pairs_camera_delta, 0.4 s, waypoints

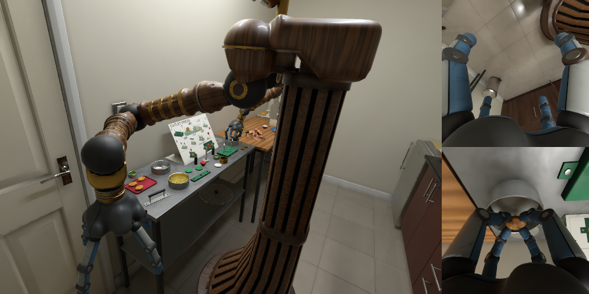R 86 -79 1909, -37 75 54, -92 -23 -31, 32, tips 0 -25 178, 26 0 179, 0 27 178, -27 0 178. L -258 274 563, -6 92 39, 32 -36 88, 195, tips 0 110 179, 110 0 179, 0 -110 179, -110 0 179. Base. Camera 731, 6 -92 -40

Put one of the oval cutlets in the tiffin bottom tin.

R: position x=+0 y=+0 z=+0 rotation rx=-0.3 ry=+0.1 rz=-0.1 grip=+5 thumb thumb_x=+0 thumb_y=-4 thumb_z=+0 index index_x=+3 index_y=+0 index_z=+0 middle middle_x=+0 middle_y=+3 middle_z=+0 ring ring_x=-3 ring_y=+0 ring_z=+0 | L: position x=+0 y=+0 z=+0 | base forward=+0 left=+0 turn_left=+0.0
